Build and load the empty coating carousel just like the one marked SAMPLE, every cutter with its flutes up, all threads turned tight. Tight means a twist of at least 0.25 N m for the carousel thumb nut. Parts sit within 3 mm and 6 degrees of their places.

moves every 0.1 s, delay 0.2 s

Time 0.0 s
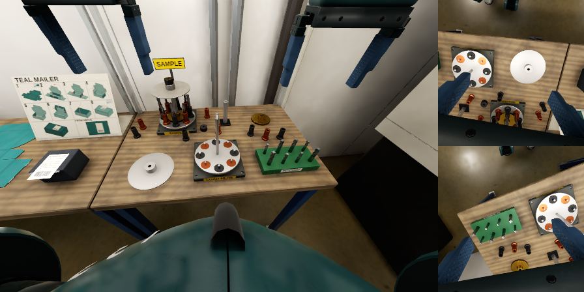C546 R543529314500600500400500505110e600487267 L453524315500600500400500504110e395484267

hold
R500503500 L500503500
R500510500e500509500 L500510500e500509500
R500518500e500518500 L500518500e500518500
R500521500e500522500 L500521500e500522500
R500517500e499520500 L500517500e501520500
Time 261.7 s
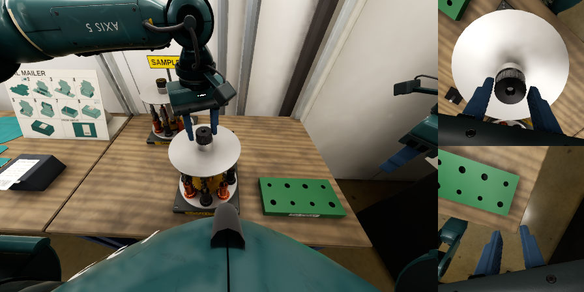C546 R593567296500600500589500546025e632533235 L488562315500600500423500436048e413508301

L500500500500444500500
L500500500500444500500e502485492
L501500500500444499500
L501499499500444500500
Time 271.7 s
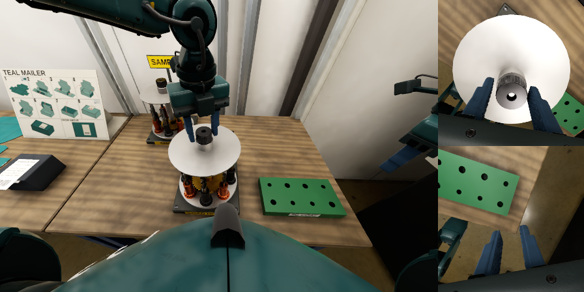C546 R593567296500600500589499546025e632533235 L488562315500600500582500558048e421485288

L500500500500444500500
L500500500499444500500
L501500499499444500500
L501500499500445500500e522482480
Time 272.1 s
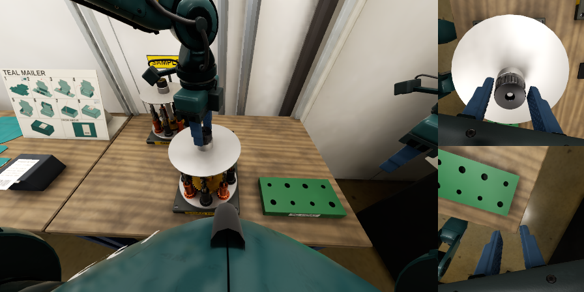C546 R593567296500600500589499546025e632533235 L488562315500600500509500600048e427478281

L500500500500464500500
L500500500500486500500
hold
hold
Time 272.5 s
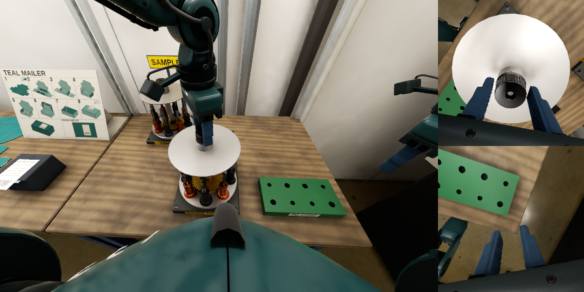C546 R593567296500600500589499546025e632533235 L488562315500600500455500589048e433473276

L500499500500501500460
L500499500500500500460
L500500500500500500460
hold
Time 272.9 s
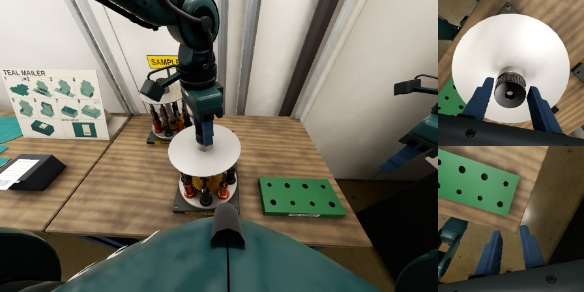C546 R593567296500600500589499546025e632533235 L488562315500600500455500589048e433473276

hold
hold
L500500500500500500460
L499500501500500500490
L499500501500501500490
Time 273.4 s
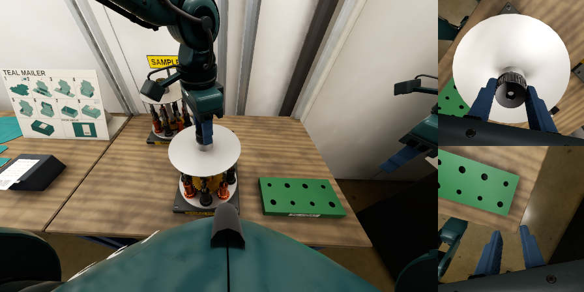C546 R593567296500600500589499546025e632533235 L488562315500600500456500590039e433473276

L499500501500519500490
L499500501500542500500
L499500501500554500500
L499500501500557500500
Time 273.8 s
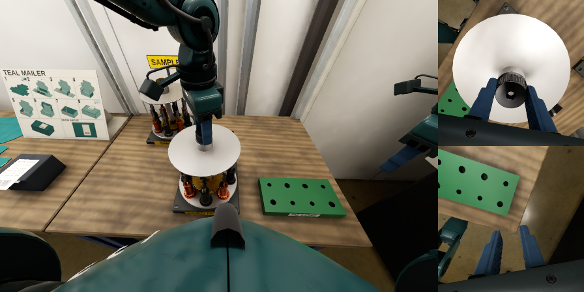C546 R593567296500600500589500546025e632533235 L488562315500600500475500597039e430475279

L499500501500557500500
L499500502500556500500
L499500502500556500500e487516513
L498500502500556500500
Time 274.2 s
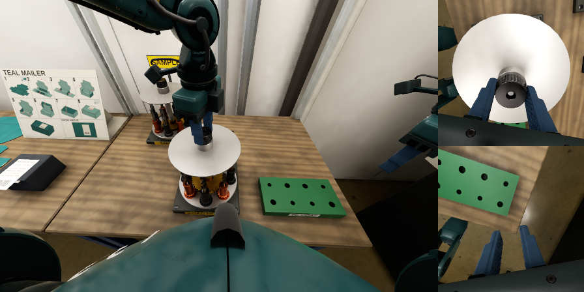C546 R593567296500600500589500546025e632533235 L488562315499600500558500582039e423483286

L498500502500556500500
L498500502500557500500
L498500502500556500500e491515510
L498499502500556500500
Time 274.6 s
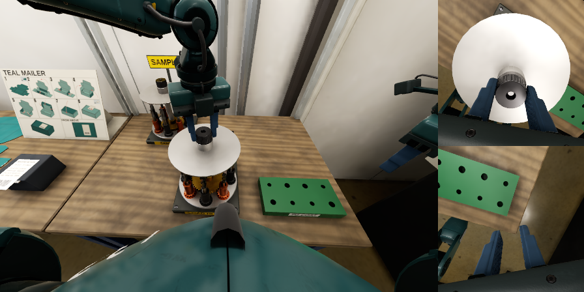C546 R593567296500600501589500546025e632533235 L488562315499600500600501509039e418490292

L497499502500556500500
L497499502500556500500
L497499502500556500500e495514507
L497499503500555500500
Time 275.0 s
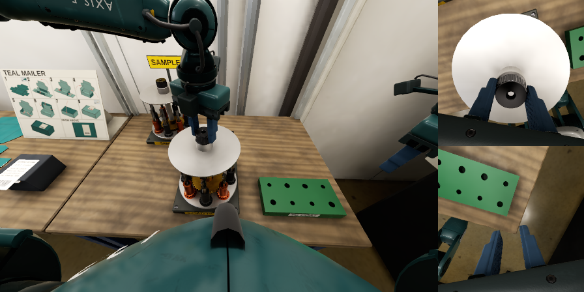C546 R593567296500600500589500546025e632533235 L488563314500600500571500429039e415498296

L497499503500556500500
L497499503500556500500e496513506
L497499503500556500500
L496499503500556501500
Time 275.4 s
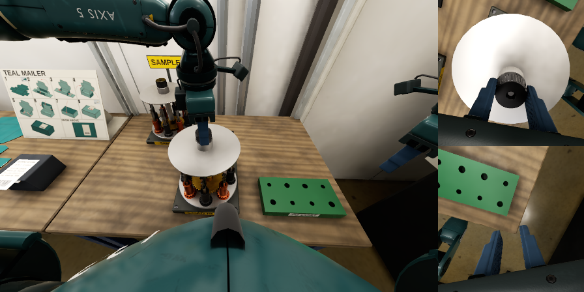C546 R593567296500600501589500546025e632533236 L488563314500600500493500400039e414504299

L496499503501557501500e498512505
L496499503501557501500e498510504
L496499503501556501500e499510504
L496499504501555501500e499509503
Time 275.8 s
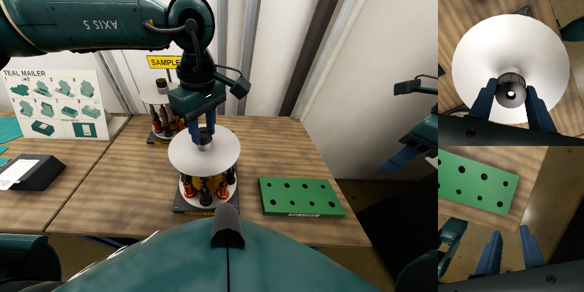C546 R593567296500600501589500546025e632533235 L488563314500600500419500442039e413510302

L496499504501555500500
L496499504501556500500
L496499504501556500500
L496499504501556500500e499508502
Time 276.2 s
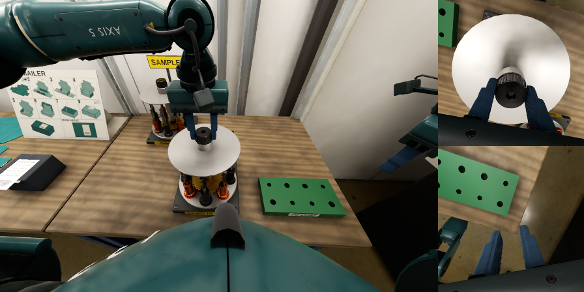C546 R593567296500600501589500546025e632533236 L488563314500600500403500524039e413515304

L496499504501556500500e499508502
L496499504501554500500e500508502
L496499504501536501500
L496499504501514501500
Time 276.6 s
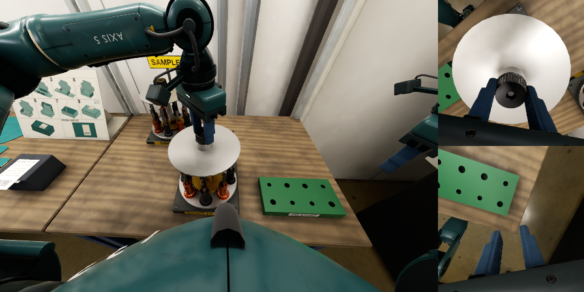C546 R593567296500600501589500546025e632534236 L488563314500600500455500589039e414519305

hold
hold
L499500501500500500500
hold
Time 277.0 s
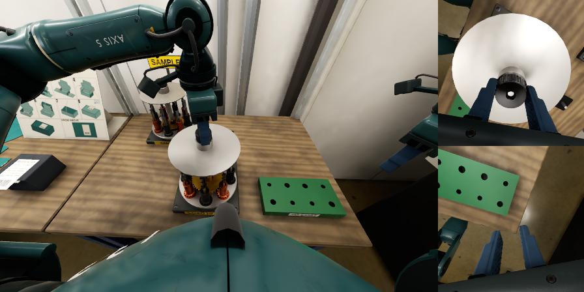C546 R593567296500600501589500546025e632533236 L488563314500600500477501597039e414519305

hold
hold
L500500500500500500500
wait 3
L500500500500500500510
L500500500500500500509
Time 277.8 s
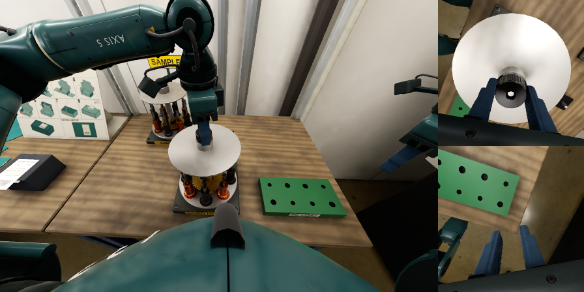C546 R593567296500600500589499546025e632533235 L489563314500600500477501597039e414519305

hold
hold
L500500500500497500500
L498500502501477501500
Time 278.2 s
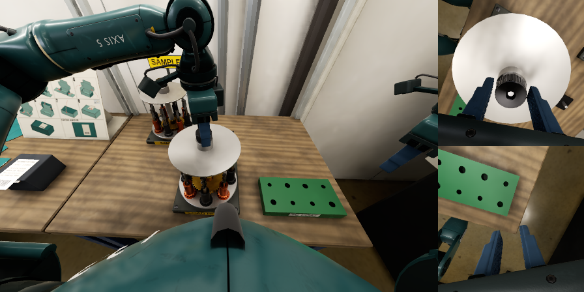C546 R593567296500600500589499546025e632533235 L489563314500600500477501597048e414519305

L497499503501455501500
L498499502500446500500e497490496
L499500501500444499500
L500500501500443500500
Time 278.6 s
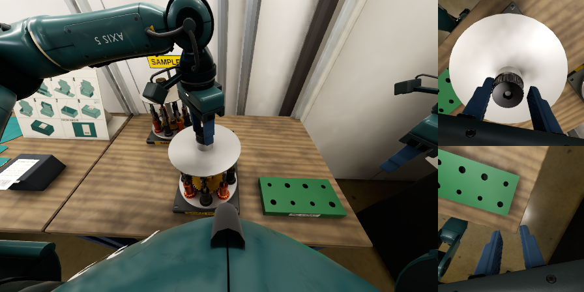C546 R593567296500600500589499546025e632533235 L488562315499600500429499570049e414517304

L500500501500443500500e501488496
L500500500500444500500
L500500499500444499500
L500500500501444499500e499487494
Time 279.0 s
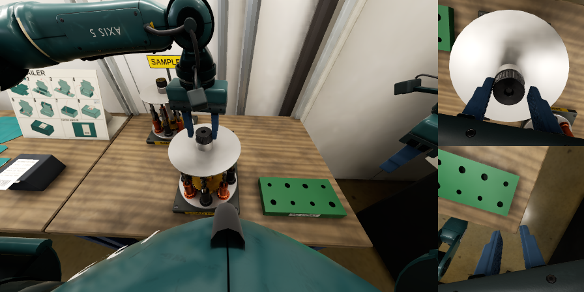C546 R593567296500600500589500546025e632533235 L488563315499600500400499490048e414512303

L500500500500444500500
L500499499500444500500
L500499500500444500500e501487494
L500500500500444499500
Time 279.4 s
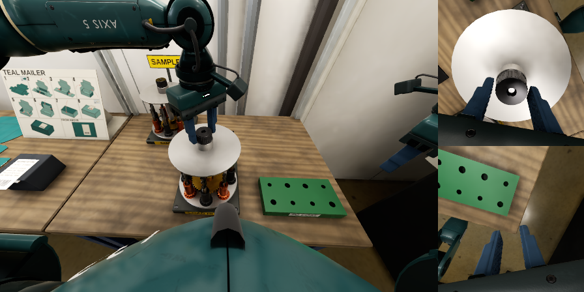C546 R593567296500600500589500546025e632533235 L488562315499600500443500418048e414507300

L501500500500443499500
L500500500500443500500e503485493
L501500500500444500500
L501500499500444500500
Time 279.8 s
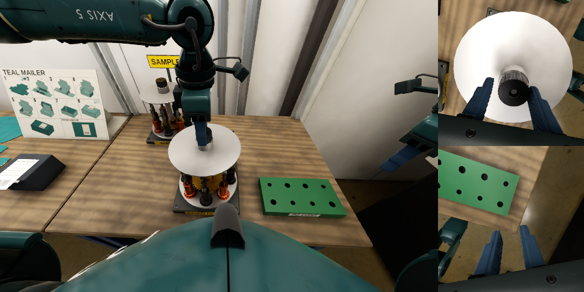C546 R593567296500600500589499546025e632533235 L488562315500600500526500403048e415501297

L500500500500444500500e504484491
L500500500500444500500
L500500500500444500500
L500500500500444500500e507483489
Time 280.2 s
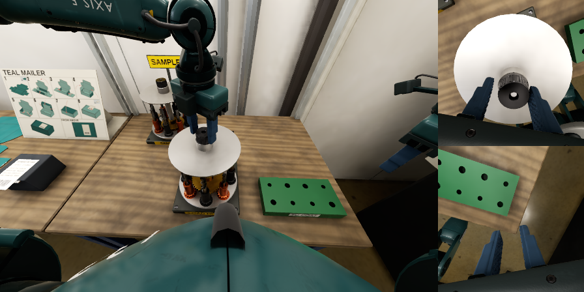C546 R593567296500600500589499546025e632533235 L488563315499600500590500457048e417494294

L500499500500444500500
L501499499500443500500
L501500499500444500500
L500501500500445500500
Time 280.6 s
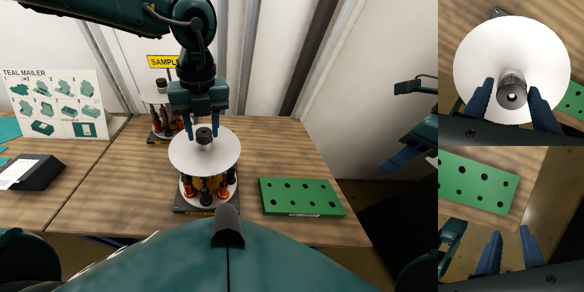C546 R593567296500600500589500546025e632533235 L488562315500600500591500542048e420487289

L500500500500444500500e514482484
L501500499500444500500
L501500499500443500500
L500500500500445500500
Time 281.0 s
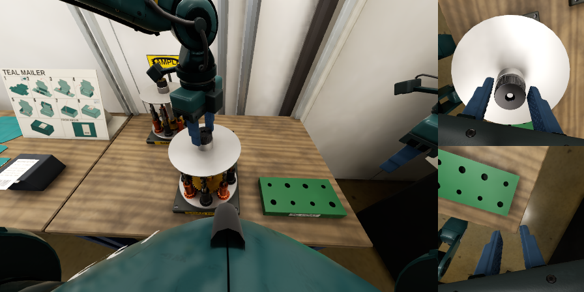C546 R593567296500600500589499546025e632533235 L488562315500600500527500596048e426479282

L500500500500447500500e520484482
L500500500500465500500
hold
L500500500
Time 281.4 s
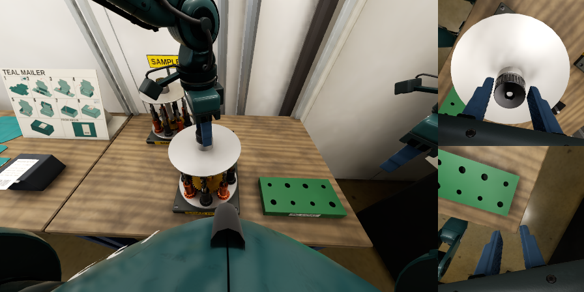C546 R593567296500600501589499546025e632533236 L488562315500600501457499590048e433473276

hold
L500500500500500500460
L500500500500500500460
L500500500500500500460
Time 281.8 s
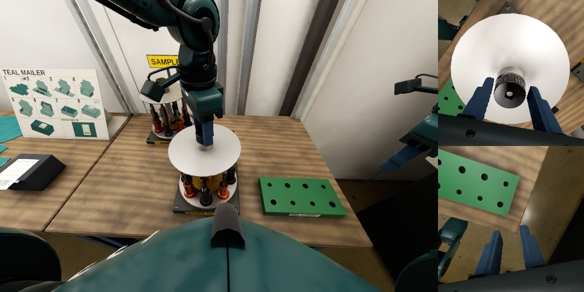C546 R593567296500600500589499546025e632533235 L488562315500600501455499590046e433473276

L500500501500500500490
L500500501500503500490
L499500501500522500490
L499500501500544500500
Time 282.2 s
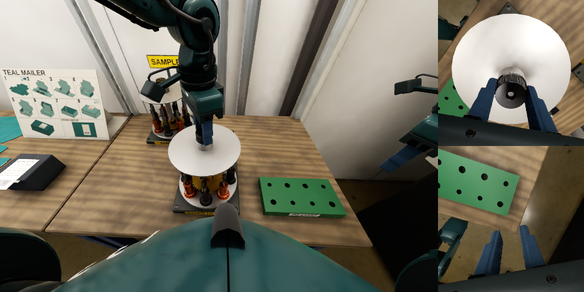C546 R593567296500600500589499546025e632533236 L488562315500600500457500590040e433473276

L499500501500554500500
L499500501500556500500
L499500501500556500500
L499499502500556500500
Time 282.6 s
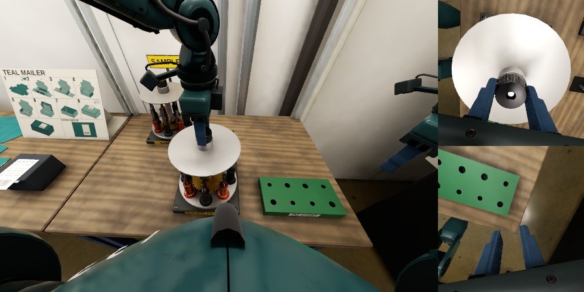C546 R593567296500600500589500546025e632533235 L488563315499600500531500595040e426479283

L499499502500557500500e487516513
L500500501500556500500
L500500499500486500500
hold
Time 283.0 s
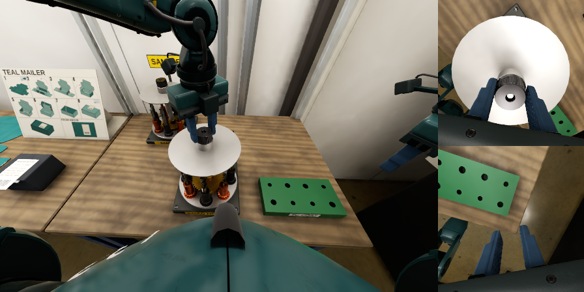C546 R593567296500600500589500546025e632533235 L488562315499600501592500540040e420486289

hold
hold
hold
L500500500500524500500
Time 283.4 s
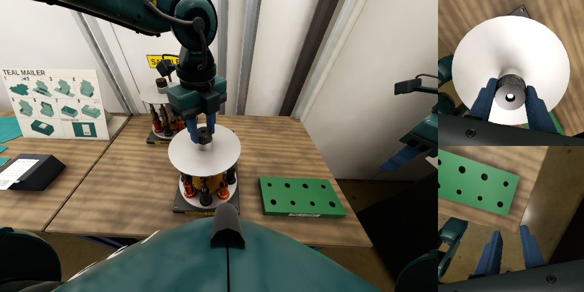C546 R593567296500600500589499546025e632533235 L488562315499600500573500568039e422484287

L500500500500549500500
L500500499500558500500
L499500499500559500500
L499500499500490500500
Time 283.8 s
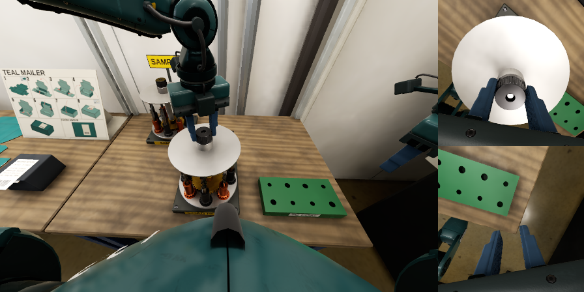C546 R593567296500600500589500546025e632533235 L488562315500600500598500517040e419489291

hold
L499500500
hold
hold
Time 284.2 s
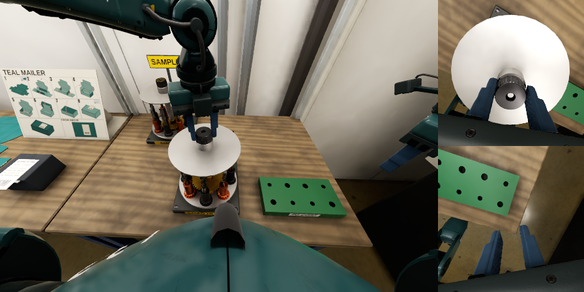C546 R593567296500600500589500546025e632533235 L488562315500600501597500525039e419489291

L499500501500499500523
hold
hold
hold
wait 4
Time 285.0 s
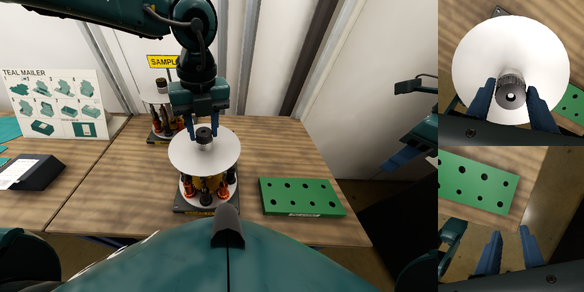C546 R593567296500600500589499546025e632533235 L488563315500600501597500525052e419489291

L500497500e502496497
L500486499500499500500
L498473499500497500500
L488468498500491500500
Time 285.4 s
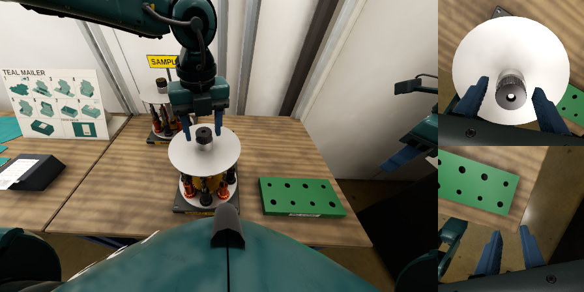C546 R593567296500600500589500546025e632533235 L488561315500600501597500526062e419488289

L475470496499484500500
L463480494499479500500
L456491493500476500500
L453496492500476500500
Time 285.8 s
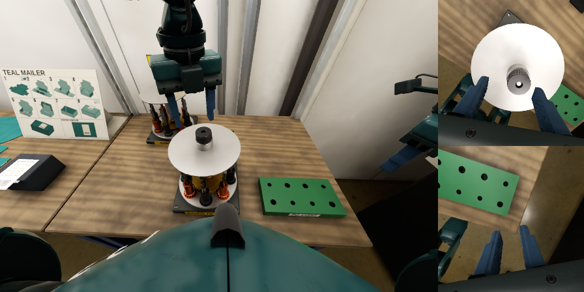C546 R593567296500600500589500546025e632533235 L480548314500600500590500543062e410484281

L454498492499478500500
L462499494499484501500e469514484
L472500496500489501500
L485500498
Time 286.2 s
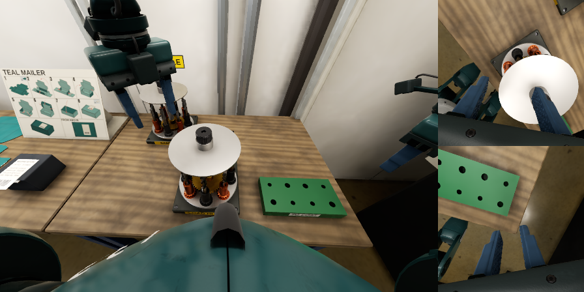C546 R593567296500600500589500546025e632533235 L460546311501600500570500571062e394488271

hold
L500500500500500500500
hold
hold
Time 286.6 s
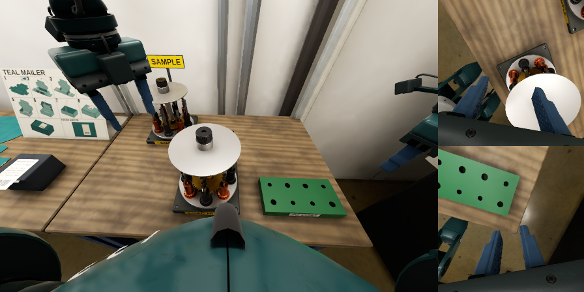C546 R593567296500600500589500546025e632533235 L454546310500600500565500576062e390490269

hold
hold
hold
hold
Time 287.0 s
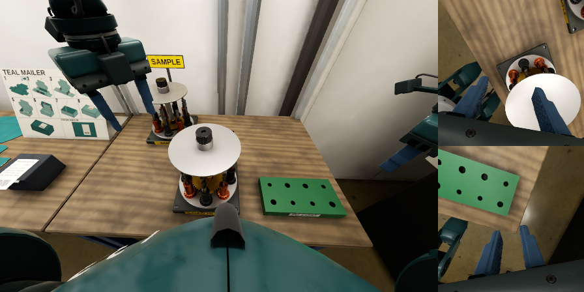C546 R593566296500600500589499546025e632533235 L454546310500600500565500576062e390490269

hold
hold
hold
hold
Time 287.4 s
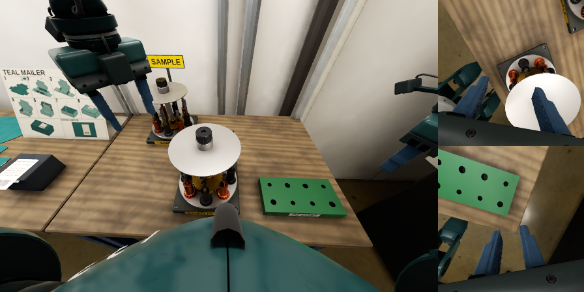C546 R593566296500600500589499546025e632533235 L454546310500600500565500576062e390490269

hold
hold
hold
hold
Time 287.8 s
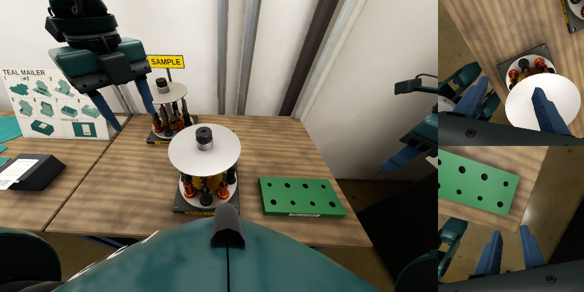C546 R593567296500600500589499546025e632533235 L454546310500600500565500576062e390490269

done
